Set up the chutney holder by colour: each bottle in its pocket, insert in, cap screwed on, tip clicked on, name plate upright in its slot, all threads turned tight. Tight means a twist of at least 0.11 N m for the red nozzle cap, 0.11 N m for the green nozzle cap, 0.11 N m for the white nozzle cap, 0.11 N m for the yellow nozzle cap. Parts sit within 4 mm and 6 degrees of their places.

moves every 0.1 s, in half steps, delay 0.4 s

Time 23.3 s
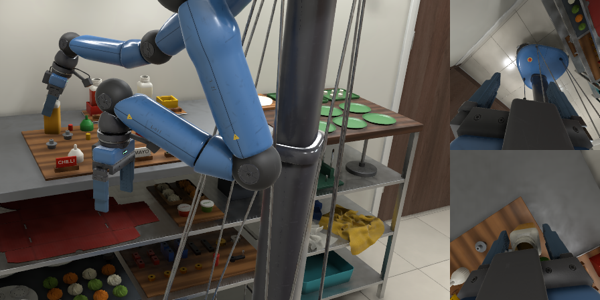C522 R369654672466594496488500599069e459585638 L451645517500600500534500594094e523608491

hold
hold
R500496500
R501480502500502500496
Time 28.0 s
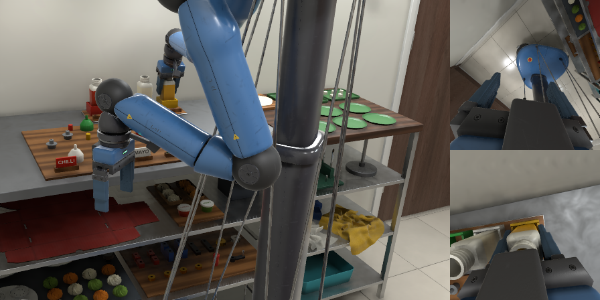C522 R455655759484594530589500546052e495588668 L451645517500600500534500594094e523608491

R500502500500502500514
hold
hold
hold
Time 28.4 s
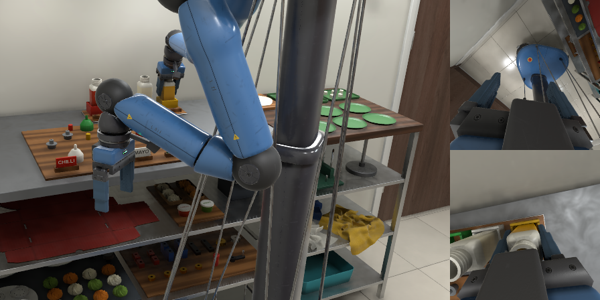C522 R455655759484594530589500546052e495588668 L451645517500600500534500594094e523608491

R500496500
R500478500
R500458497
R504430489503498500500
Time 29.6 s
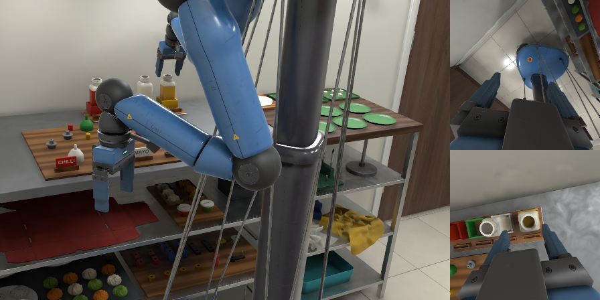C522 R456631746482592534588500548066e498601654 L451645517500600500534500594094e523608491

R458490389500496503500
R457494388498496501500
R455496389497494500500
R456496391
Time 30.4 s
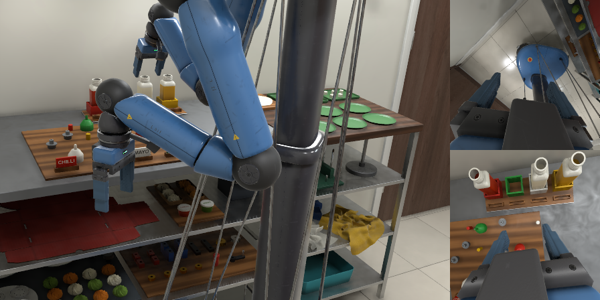C522 R441623698478591535585501553069e500613627 L451645517500600500534500594094e523608490

R472516388493496495500
R480528400496496495500
R488538416497498497500
R496542449
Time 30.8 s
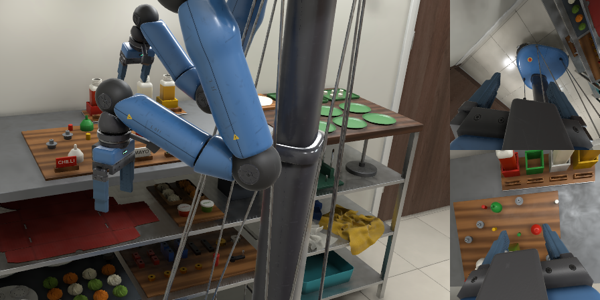C522 R433623673479592531584501555069e501615618 L451645517500600500534500594094e523608490

R499538477
R499522496
hold
R500500500
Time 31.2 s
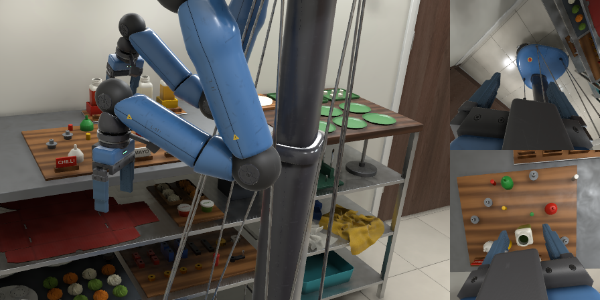C522 R429630652481594529583499556069e505616611 L451645516500600500534500594094e523608491

hold
hold
hold
R500518503500498500500
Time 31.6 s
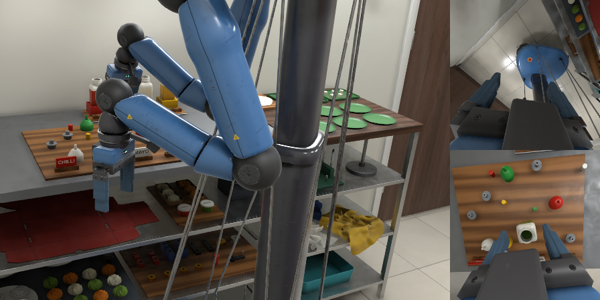C522 R429634651481594529583500556069e507616611 L451645517500600500534500594094e523608491

R498540504
R498558501
R500568500
R502568499
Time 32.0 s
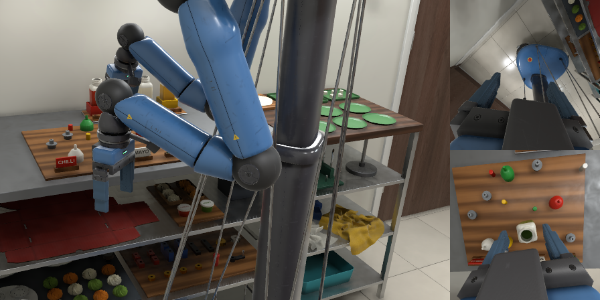C522 R429635651481594528582500557069e508617611 L451645516500600500534500594094e523608491

R502558499
R500540500
R500524500500500500480
R500512500
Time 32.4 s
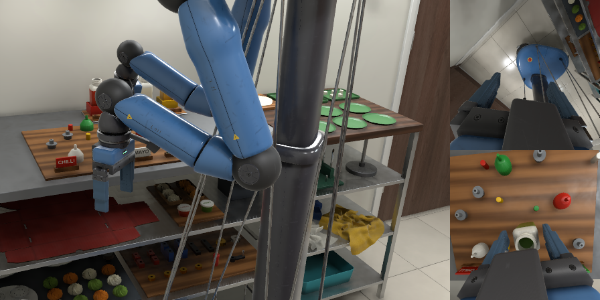C522 R429649651481594528582500557069e512617609 L451645517500600500534500594094e523608491

hold
hold
hold
hold
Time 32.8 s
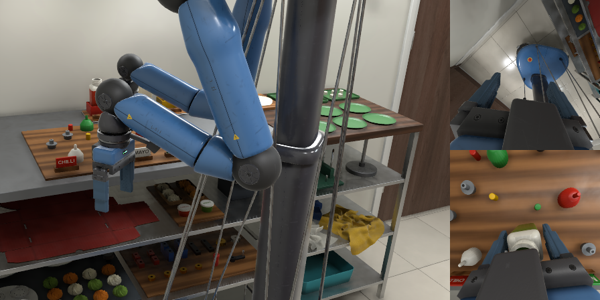C522 R429656651481594528582500557069e514617608 L451645517500600500534500594094e523608491

R500496500
R500480500500500500496
R498458507
R497438531500502500500
R495426556
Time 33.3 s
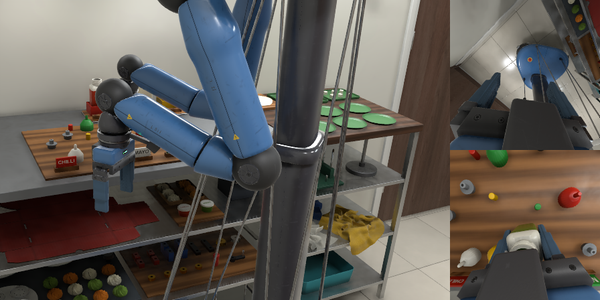C522 R429656651481594528582500557052e514617608 L451645517500600500534500594094e523608491

R494430580500504500500
R489442597500504500500
R489454605500504500500
R488460608500506500500
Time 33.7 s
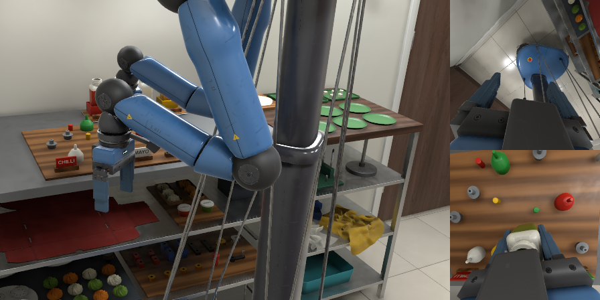C522 R429646656481594528582500557052e508617611 L451645516500600500534500594094e523608491

R490466610500506500500
R488470611502506499500
R485474611
R484480612501504502500
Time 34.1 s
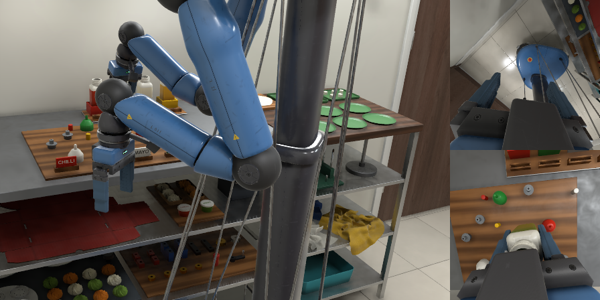C522 R426634678481594528584500554052e496613623 L451645517500600500534500594094e523608491

R482488613501506502500
R479496613501506502500
R477510610501504502500
R476526603501504502500
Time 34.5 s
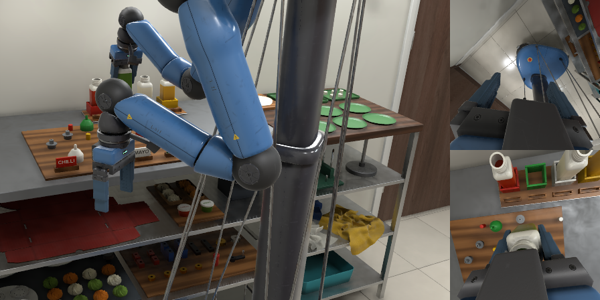C522 R423629702483594529586500551052e486604638 L451645517500600500534500594094e523608491

R479546582
R483558558503502500500
R490554529
R495540507500502500500
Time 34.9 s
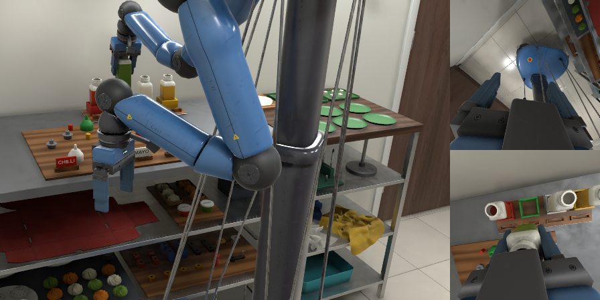C522 R418630727484594529588500548052e479592654 L451645517500600500534500594094e523608491

R499522496
R499506496
hold
hold
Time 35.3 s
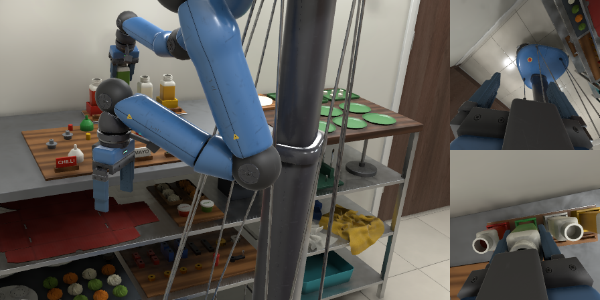C522 R416641739484594530589500546052e476585659 L451645517500600500534500594094e523608491

R500506500
R500518500
R500528500
R499532498501498502500
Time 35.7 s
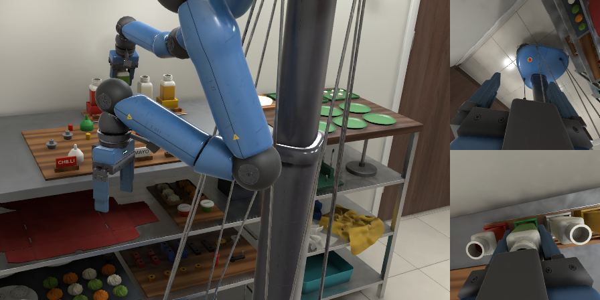C522 R415643738485594530589500546052e476585659 L451645517500600500534500594094e523608491

R499534498
R502534499
R502524499
R502514499
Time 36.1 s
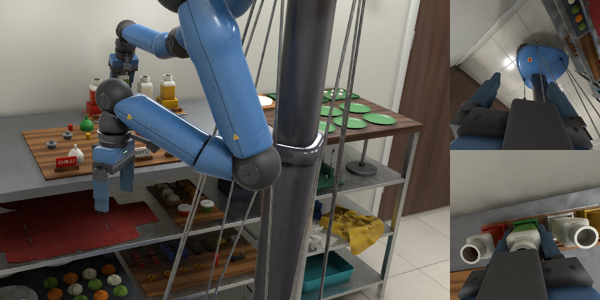C522 R415648738484594530589500546052e476585660 L451645517500600500534500594094e523608491

R500504500
R500500500
hold
hold
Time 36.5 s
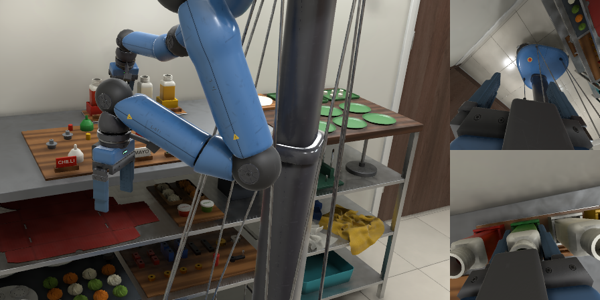C522 R415655738484594530589500547052e475584660 L451645517500600500534500594094e523608491

R502500499500502500514
hold
R500500500500500500500
hold
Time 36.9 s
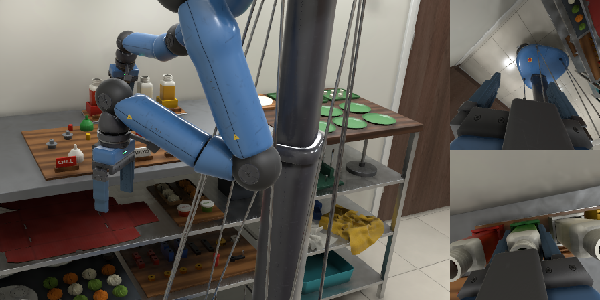C522 R415656738484594530589500547052e475583661 L451645517500600500534500594094e523608491

R500496500
R502480499
R500460497500498500500
R505434488500492500500
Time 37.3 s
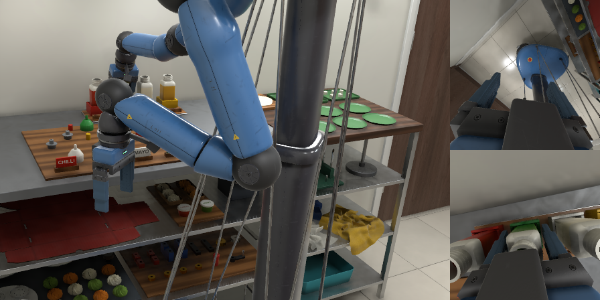C522 R415656738484594530589500546066e475583661 L451645517500600500534500594094e523608491

R510418474500488500466
R514426447497484500500
R513448425496480498500
R509482410493478495500
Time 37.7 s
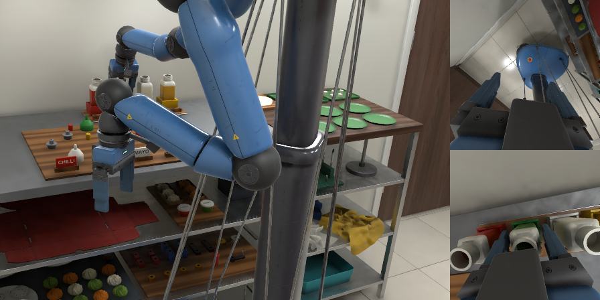C522 R416647737483594530587500548066e477587658 L451645517500600500534500594094e523608491

R499512402491476492500
R492540403490476490500
R489558411488478489500
R487568428488482489500
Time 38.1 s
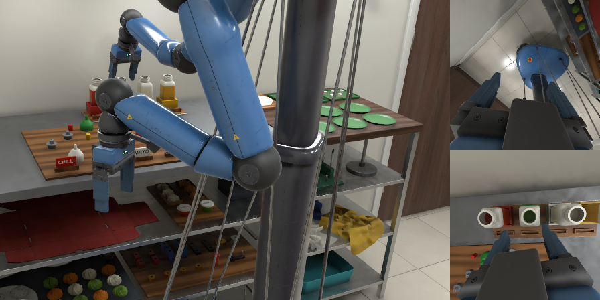C522 R418636722480595525580500560052e482597649 L451645517500600500534500594094e523608491

R487570446490486490500
R493560469493492495500
R498542488
R500522497499498498500
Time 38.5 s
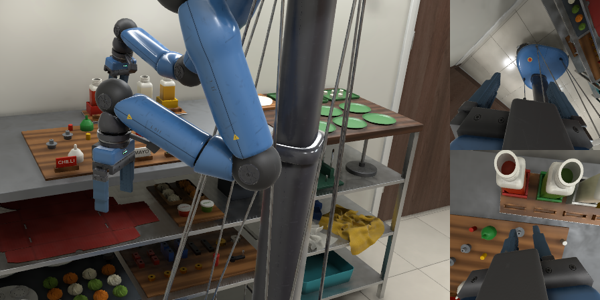C522 R416647703485598515569500572032e483602641 L451645516500600500534500594094e523608491

hold
hold
hold
hold
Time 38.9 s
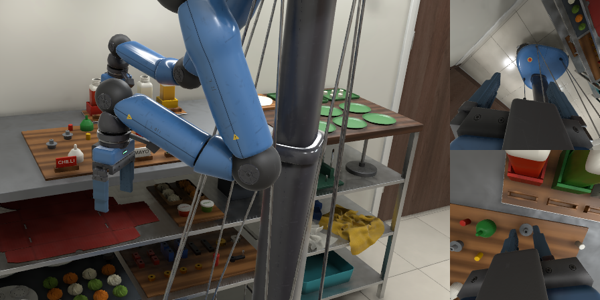C522 R415657699487599511566500575032e483602640 L451645517500600500534500594094e523608491

R500508497
R502518496501502502500
R503526497
R502526499
R500520500
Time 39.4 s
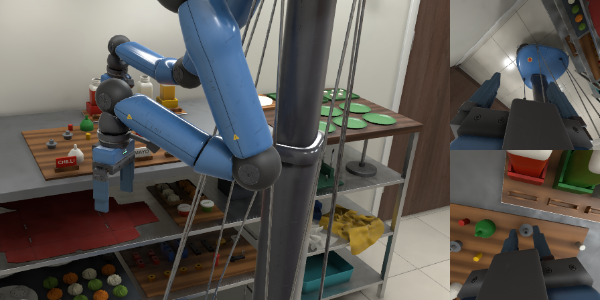C522 R415657699487599511566500575032e483602640 L451645517500600500534500594094e523608491

R500514500500500500468
hold
hold
hold
